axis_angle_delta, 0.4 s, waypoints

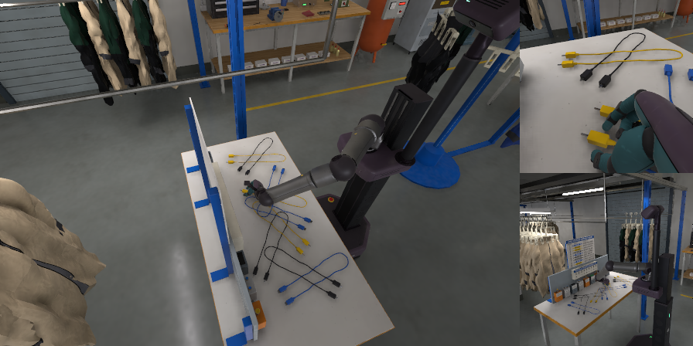R 650 -77 19, 49 -37 -79, -61 -79 0, 17, tips 15 25 124, 15 69 125, 6 43 75, -10 40 66, -22 39 60. Base. Camera 863 679 1087, -23 -61 -76, -94 34 1

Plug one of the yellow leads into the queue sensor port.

position: 0.1 0.0 -0.7; gripper: 1.7; thumb: 0.0 0.0 0.0; index: 0.0 0.0 0.0; middle: 0.0 0.0 0.0; ring: 0.0 0.0 -0.1; little: 0.0 0.0 0.0
base: 0.0 0.0 0.0
